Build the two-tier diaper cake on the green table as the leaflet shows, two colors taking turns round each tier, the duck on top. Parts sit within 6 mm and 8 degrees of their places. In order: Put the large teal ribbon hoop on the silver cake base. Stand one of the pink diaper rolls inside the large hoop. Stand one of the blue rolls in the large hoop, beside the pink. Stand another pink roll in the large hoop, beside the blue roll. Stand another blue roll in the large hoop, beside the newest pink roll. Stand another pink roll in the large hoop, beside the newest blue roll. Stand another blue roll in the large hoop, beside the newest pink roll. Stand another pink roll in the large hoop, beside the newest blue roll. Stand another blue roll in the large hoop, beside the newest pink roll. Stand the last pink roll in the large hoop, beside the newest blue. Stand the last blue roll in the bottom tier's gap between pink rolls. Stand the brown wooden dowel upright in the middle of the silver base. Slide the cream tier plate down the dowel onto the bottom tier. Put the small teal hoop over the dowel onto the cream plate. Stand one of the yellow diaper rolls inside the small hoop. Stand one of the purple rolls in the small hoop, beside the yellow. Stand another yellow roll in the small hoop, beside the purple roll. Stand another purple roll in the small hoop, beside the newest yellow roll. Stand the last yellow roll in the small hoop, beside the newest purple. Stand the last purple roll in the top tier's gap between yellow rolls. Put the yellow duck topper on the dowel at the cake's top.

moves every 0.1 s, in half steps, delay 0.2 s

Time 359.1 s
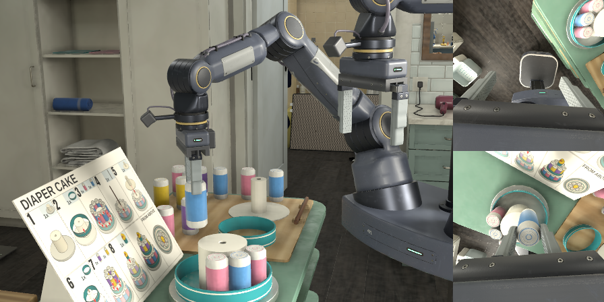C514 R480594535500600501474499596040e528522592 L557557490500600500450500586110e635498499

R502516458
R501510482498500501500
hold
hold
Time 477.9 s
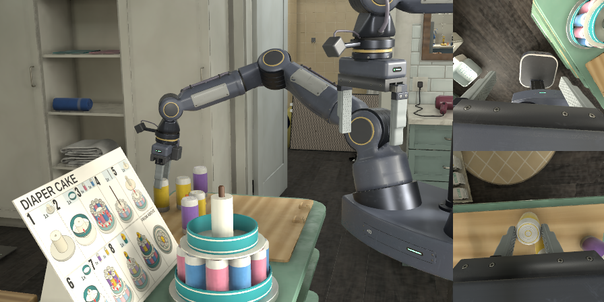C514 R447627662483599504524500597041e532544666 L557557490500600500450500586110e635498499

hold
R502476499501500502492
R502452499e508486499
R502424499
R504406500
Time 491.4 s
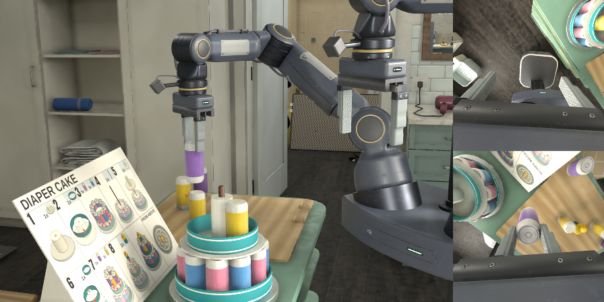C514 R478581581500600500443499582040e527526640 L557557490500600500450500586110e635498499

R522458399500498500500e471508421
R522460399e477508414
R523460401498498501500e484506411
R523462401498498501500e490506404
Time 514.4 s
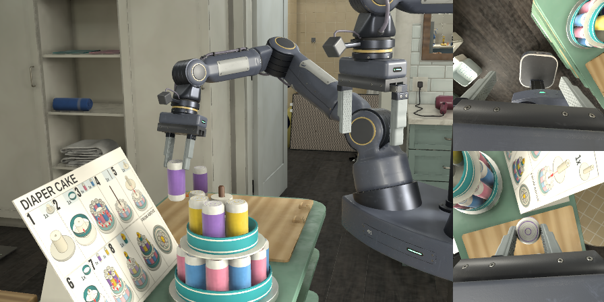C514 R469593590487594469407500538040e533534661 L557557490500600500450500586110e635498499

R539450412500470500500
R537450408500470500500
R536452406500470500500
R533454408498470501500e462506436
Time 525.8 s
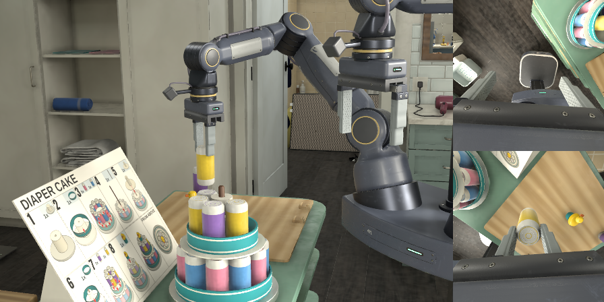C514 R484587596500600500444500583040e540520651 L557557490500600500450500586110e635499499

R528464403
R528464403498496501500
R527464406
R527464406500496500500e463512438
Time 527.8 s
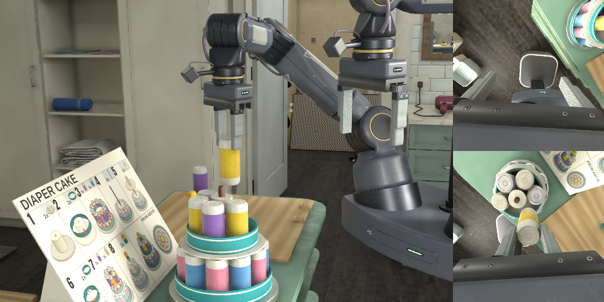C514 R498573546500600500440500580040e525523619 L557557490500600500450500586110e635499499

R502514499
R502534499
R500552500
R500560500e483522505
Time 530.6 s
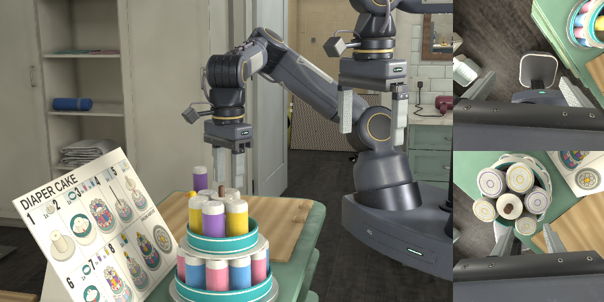C514 R497590549500600500440500580059e522527624 L557557490500600500450500586110e635498499

R488502605500508500500e538482575
R488508605500512500500e539486572
R488514605500514500500
R489514602500512500500
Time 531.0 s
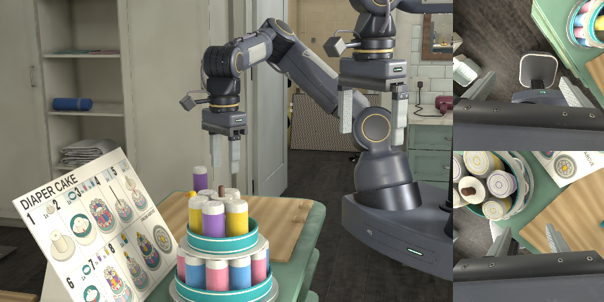C514 R494590570500600500446500584059e530522639 L557557490500600500450500586110e635499499

R490516604502512499500
R489514602502512499500e548486542
R488514601500512500500e544490538
R489514602500512500500e545488533
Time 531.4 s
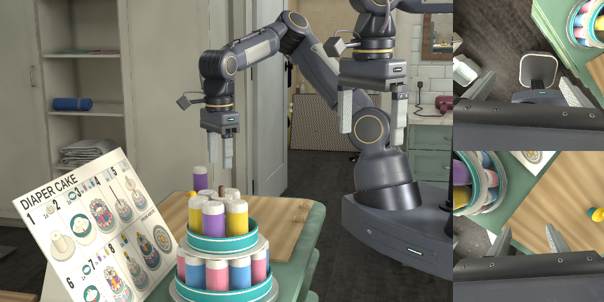C514 R492594592500600500454500589059e541518650 L557557490500600500450500586110e635498499

R490514604502512499500e541490526
R489514602502514499500e537492521
R488514601501514502500e533496521
R489514602501512502500
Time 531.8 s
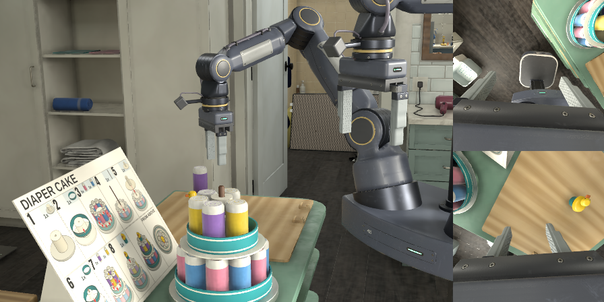C514 R489597614500600500462500593059e551516656 L557557490500600500450500586110e635499499

R489514602500512500500
R489514602500512500500
R488516601502512499500
R489514602502512499500e505520528
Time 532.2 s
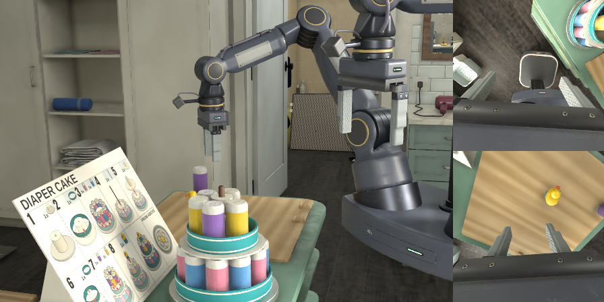C514 R486600636500600499471501596059e556516661 L557557490500600500450500586110e635499499

R489514602501512502500e504524531
R489514602501514502500e502524530
R489514602500514500500e497528529
R490514600502512499500e495532528
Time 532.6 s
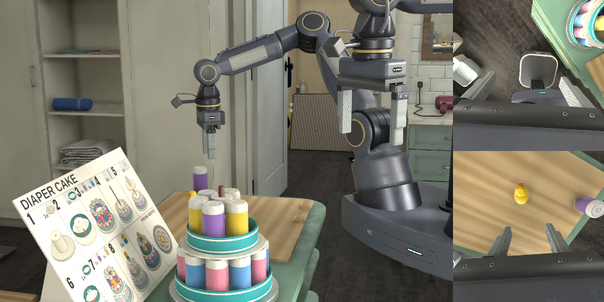C514 R483604659500600500480500598059e557521667 L557557490500600500450500586110e634499499

R490516604503512501500
R489516602501512502500
R491520595500510500500
R492522579
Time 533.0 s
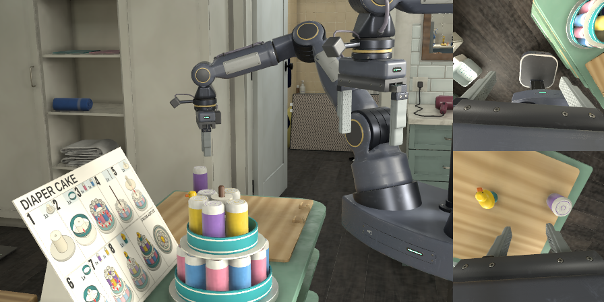C514 R480608681500600500489500599059e555528673 L556557490500600500450500586110e634499499

R494522557503502501500
R498520536
R500512515
hold
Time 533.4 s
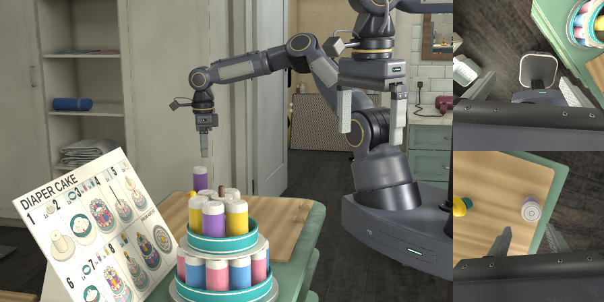C514 R478612693500600500492500600059e552534676 L556557490500600500450500586110e634499499

hold
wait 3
R504496498
hold
hold
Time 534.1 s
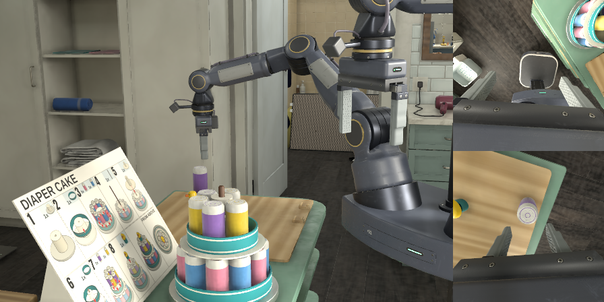C514 R478613695500600500492500600059e552536677 L557557490500600500450500586110e634499499

hold
R504514498
R504532498e498518512
R504546500e496526517
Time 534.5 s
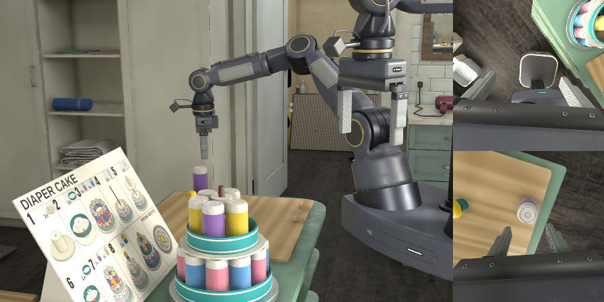C514 R478614694500600501492499600059e552536677 L557557490500600500450500586110e634499499

R503550501
R504544498
R503530497498500501500
R502512499
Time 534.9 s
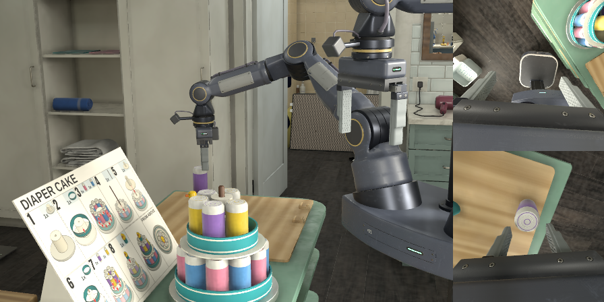C514 R478625694500600500492500600059e551541680 L556557490500600500450500586110e634498499

R502502499
hold
R502496499500500500473
hold
hold
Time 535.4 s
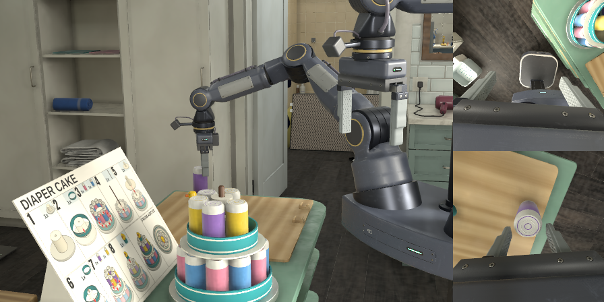C514 R478627694500600500492500600059e551542680 L557557490500600500450500586110e634498499

hold
R504498498
hold
hold
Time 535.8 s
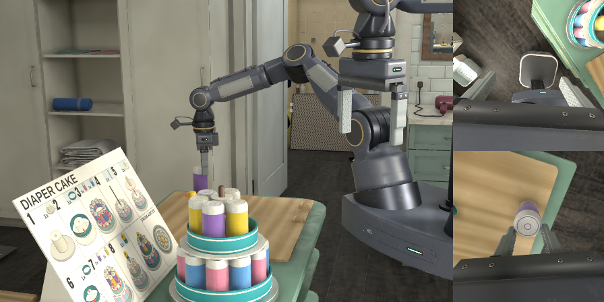C514 R478627694500600500492501600041e551542680 L557557490500600500450500586110e634498499

hold
R503480501
R503458497500500500492
R507444475
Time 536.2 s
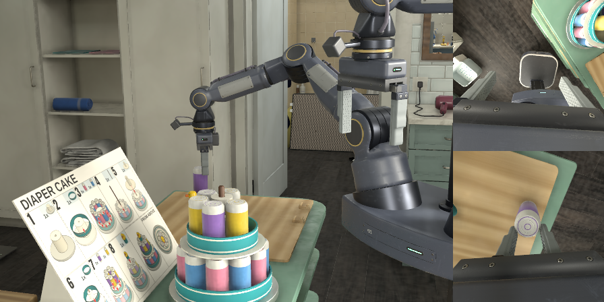C514 R478625694500600499492501600039e551541680 L556557490500600500450500586110e634498499

R512438451
R517440428e521446474
R521450411e522448471
R522460404500498500500e518450466
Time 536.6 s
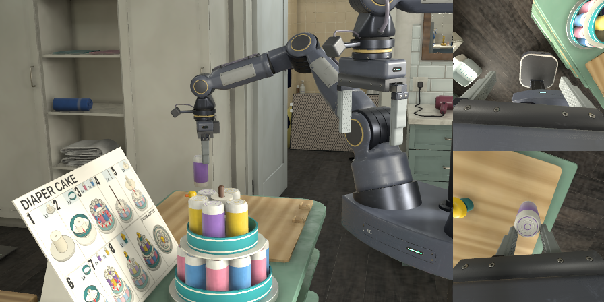C514 R480613685500600500492500600039e554531675 L557557490500600500450500586110e634498499

R521464402e516454465
R522464399e513456464
R522464399e512458462
R522464399e510462461
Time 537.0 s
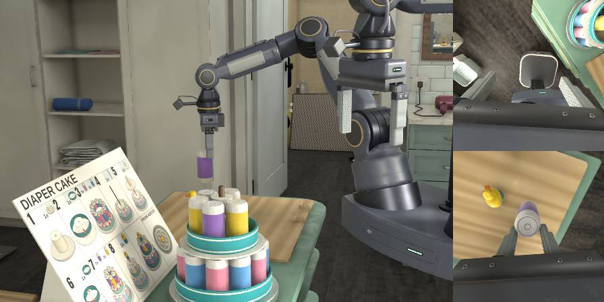C514 R484606664500600500491500600039e558521668 L556557490500600500450500586110e634498499

R521464397500498500500e508466462
R522466399e507470465
R522466399e505474465
R522464399497498499500e502478469
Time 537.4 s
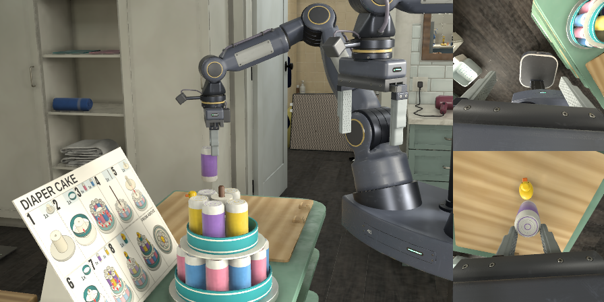C514 R488598642500600501491499600039e560513659 L557557490500600500450500586110e634498499

R523464401e500484474
R521464397e494490476
R521466402e488496481
R522466399500498500500e480500484
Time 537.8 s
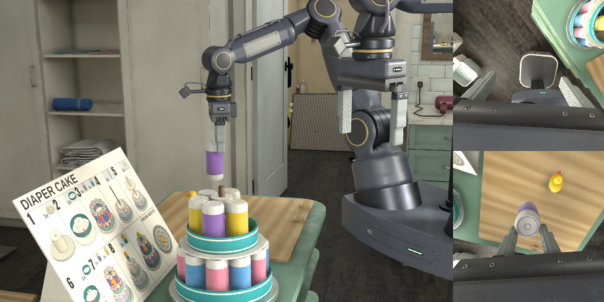C514 R493591621500600500490500599039e560509653 L557557490500600500450500586110e634499499

R522466399e473504488
R522466399e464508487
R522466399e456512484
R521466402498498501500e452516479
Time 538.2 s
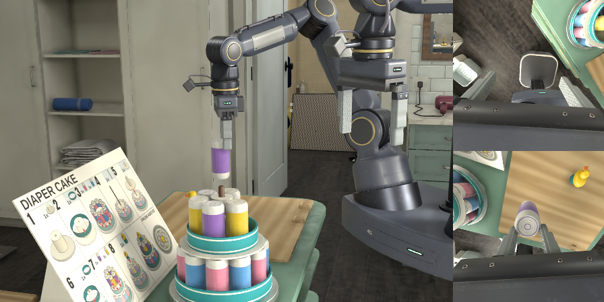C514 R497584599500600501489499599039e554510649 L557557490500600500450500586110e635499499

R520466398
R522466399
R522466399
R522466399500498500500
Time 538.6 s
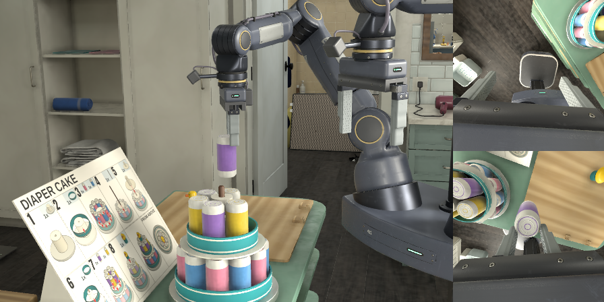C514 R501577577500600500488500599039e544513643 L557557490500600500450500586110e635499499

R521466402e445520437
R522468399e447520427
R522474399e457518420
R521488406e466518421
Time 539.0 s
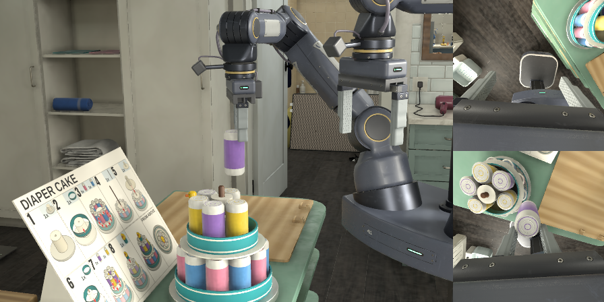C514 R505570556500600501487499599039e532517629 L557557490500600500450500586110e635498499

R519502416e473520427
R514516446
R508524473498498501500
R504518494
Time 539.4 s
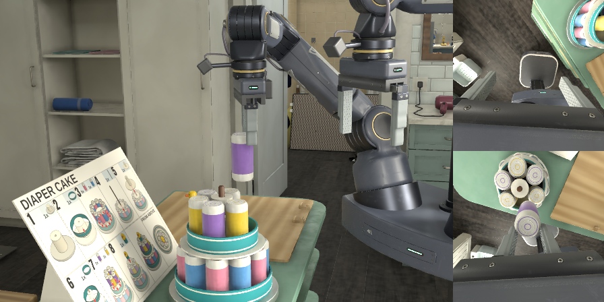C514 R509570538500600501487499599039e527520614 L557557490500600500450500586110e635498499

hold
hold
hold
hold
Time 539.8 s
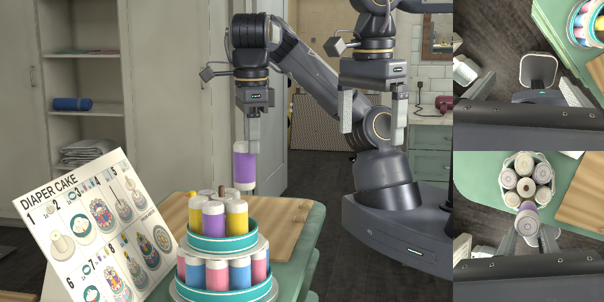C514 R509573537500600500486500599039e526521614 L557557490500600500450500586110e635498499

hold
R501500502
hold
R502500504
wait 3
R501514502
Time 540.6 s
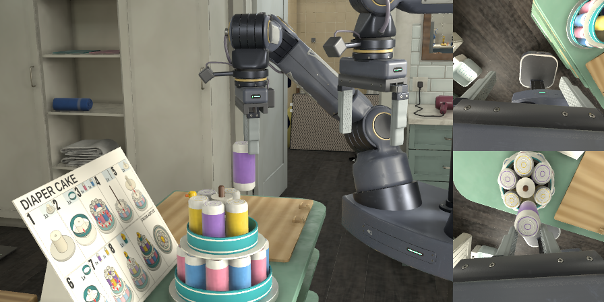C514 R509573538500600500486500599039e526521614 L557557490500600500450500586110e635498499

R501534502
R500550500
R500560500
R501564502e481522502
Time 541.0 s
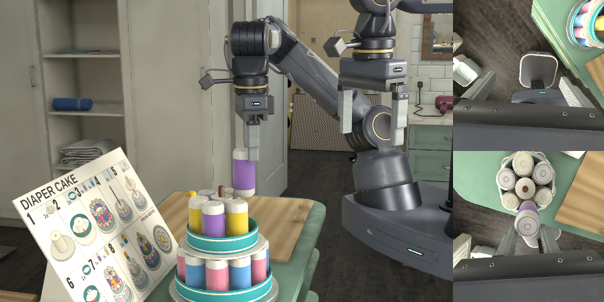C514 R509579538500600500486500599039e525522614 L557557490500600500450500586110e635498499

R503562501e479524502
R503556501e483520501
R501550502e487518499
R501542502
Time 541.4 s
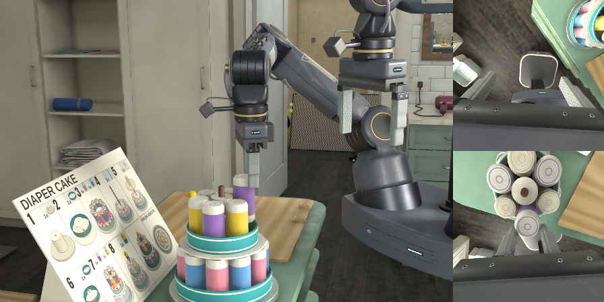C514 R509593538500600500486500599039e521526615 L557557490500600500450500586110e635498499

R503530501
R503516501
hold
hold
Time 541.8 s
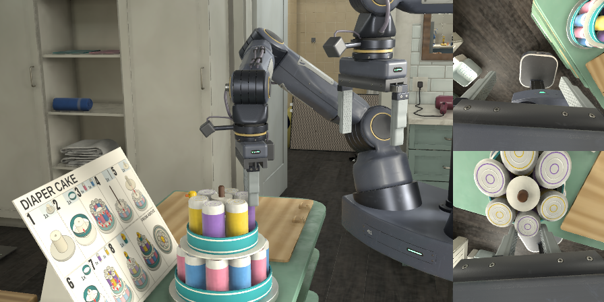C514 R509600538500600500486500599039e520529614 L557557490500600500450500586110e635498499

hold
R503498501500500500510
R503498501500500500506
hold
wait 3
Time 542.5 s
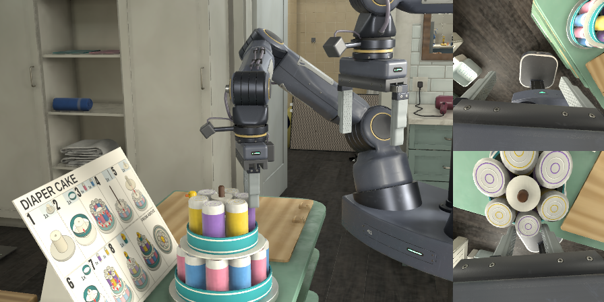C514 R509600538500600500486500599044e520529614 L557557490500600500450500586110e635498499

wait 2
R501476502
R502454504500500500516
R499446513
R494456531
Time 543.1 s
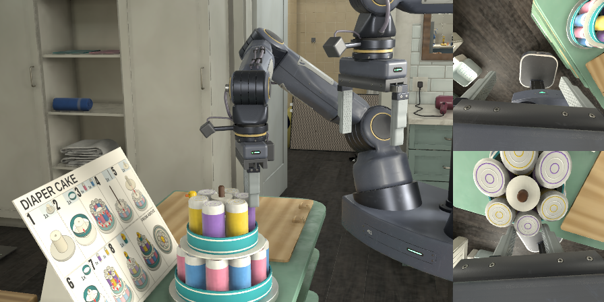C514 R509597538500600500486500599045e521527615 L557557490500600500450500586110e635498499

R482474560500500504500e518484553
R472494588499502507500e525484574
R469510600499502507500e534482581
R469516600499500509500e541480576
